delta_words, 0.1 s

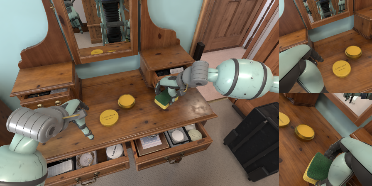R 115 511 445, 0 100 -1, -65 1 76, 52, tips 15 13 124, 24 79 126, 7 81 125, -10 41 60. L -169 440 279, 29 95 10, 34 0 -94, 71, tips 15 12 123, 15 -106 124, 6 -43 74, -10 -40 66. Camera 1350, 0 73 68, 100 0 0

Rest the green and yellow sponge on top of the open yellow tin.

R left 37 up 12 near 4 cw 9 close 15t500504499i500498500m500497500r500500500 L right 0 open 1t500500501i500500500m500500500r500500500
